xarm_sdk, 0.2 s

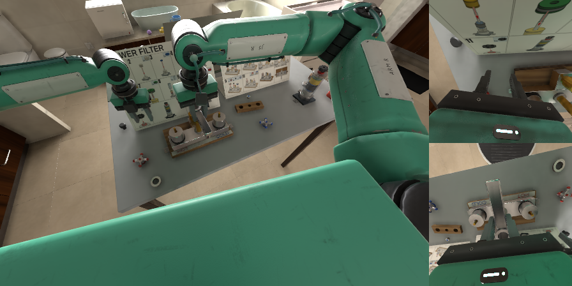R 454 -46 172, 0 -1 -100, -19 98 -1, 26. L 564 164 95, 1 -1 -100, -8 -100 1, 44. Base. Camera 123 -16 525, 52 -13 -85, -24 -97 0
right.set_servo_cartesian([454.4, -46.3, 172.3, -179.6, 0.0, -169.1])
right.set_gripper_position(198)
left.set_servo_cartesian([563.8, 164.0, 94.7, 179.6, -0.5, -4.4])
left.set_gripper_position(337)
base.move(0.0, 0.0, 0.0)

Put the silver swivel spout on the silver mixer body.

right.set_servo_cartesian([452.3, -46.1, 161.5, -180.1, 0.2, -168.6])
right.set_gripper_position(0)
left.set_servo_cartesian([563.8, 163.8, 94.8, 179.7, -0.5, -4.4])
